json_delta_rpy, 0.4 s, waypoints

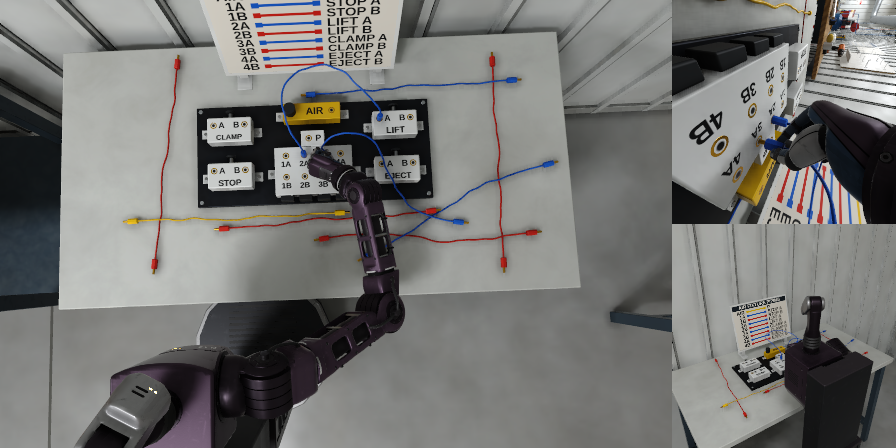R 563 -269 931, 78 -1 -63, 0 100 -2, 2, tips 13 29 104, 13 49 105, 6 38 52, -9 36 47, -18 35 42. Base. Camera 255 -300 2113, 11 0 -99, -4 -100 -1

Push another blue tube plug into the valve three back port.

{"arm": {"position": {"x": 0.3, "y": 0.0, "z": -5.8}, "rotation": {"roll": 0.0, "pitch": 0.1, "yaw": 0.0}, "grip": 0.00, "thumb": {"thumb_x": 2.2, "thumb_y": 22.9, "thumb_z": -9.9}, "index": {"index_x": 4.5, "index_y": -22.4, "index_z": -10.7}, "middle": {"middle_x": 0.0, "middle_y": 0.1, "middle_z": 0.0}, "ring": {"ring_x": -0.5, "ring_y": -0.6, "ring_z": 0.6}, "little": {"little_x": 0.4, "little_y": -0.4, "little_z": 0.3}}}
